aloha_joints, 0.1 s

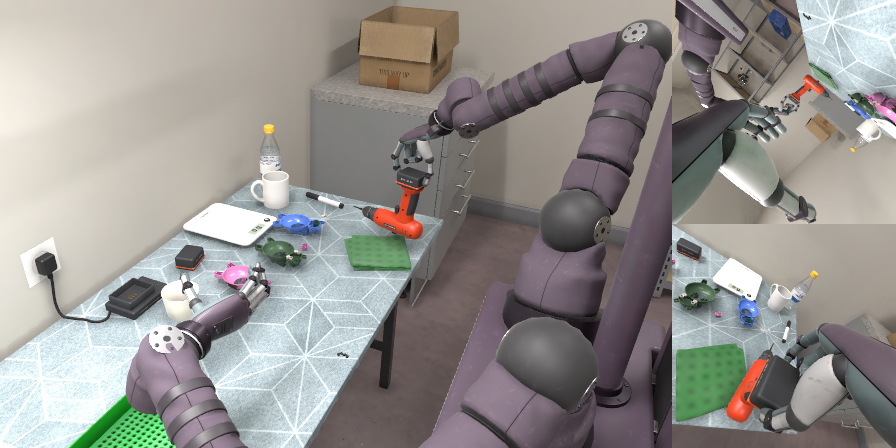R joints -58 -24 -87 129 -87 22 46, 448 -525 891, -1 0 -100, 96 -29 -1, 40, tips 16 4 140, 16 80 141, 6 38 65, -9 37 57, -23 36 52. L joints 68 102 97 104 -36 60 -170, 616 83 907, 61 -77 16, 76 64 13, 102, tips 15 17 139, 21 -100 141, 4 -100 140, -12 -101 136, -28 -103 121. Torso joints 449. Camera 85 770 1505, 35 -79 -50, -91 -42 2
[1.195, 1.773, 1.698, 1.810, -0.628, 1.047, -2.973, 0.90, 0.015, 0.017, 0.139, 0.021, -0.100, 0.141, 0.004, -0.100, 0.140, -0.012, -0.101, 0.136, -0.028, -0.103, 0.121, -1.011, -0.422, -1.526, 2.259, -1.513, 0.390, 0.808, 0.35, 0.016, 0.004, 0.140, 0.016, 0.080, 0.141, 0.006, 0.038, 0.065, -0.009, 0.037, 0.057, -0.023, 0.036, 0.052, 0.449]

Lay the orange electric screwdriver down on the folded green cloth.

[1.196, 1.774, 1.697, 1.810, -0.628, 1.047, -2.973, 0.89, 0.015, 0.016, 0.139, 0.021, -0.100, 0.141, 0.004, -0.100, 0.141, -0.012, -0.101, 0.136, -0.028, -0.103, 0.121, -1.021, -0.434, -1.552, 2.268, -1.581, 0.378, 0.857, 0.22, 0.019, 0.043, 0.133, 0.018, 0.040, 0.127, 0.006, 0.037, 0.066, -0.009, 0.036, 0.057, -0.023, 0.036, 0.052, 0.450]
